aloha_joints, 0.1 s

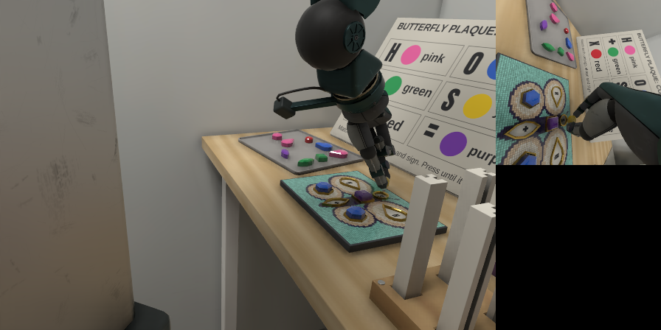R joints 34 89 110 -62 -36, 380 -225 47, -4 -40 -92, 99 -10 0, 5, tips 15 33 124, 15 61 125, 6 44 65. Torso joints 940. Base. Camera -175 -226 262, 87 33 -37, 37 -93 3
[0.593, 1.554, 1.922, -1.084, -0.630, 0.05, 0.015, 0.033, 0.124, 0.015, 0.061, 0.125, 0.006, 0.044, 0.065, 0.940, 0.000, 0.000, 0.000]

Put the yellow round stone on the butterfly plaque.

[0.595, 1.556, 1.921, -1.082, -0.628, 0.00, 0.015, 0.036, 0.123, 0.016, 0.058, 0.124, 0.007, 0.044, 0.068, 0.940, 0.000, 0.000, 0.000]
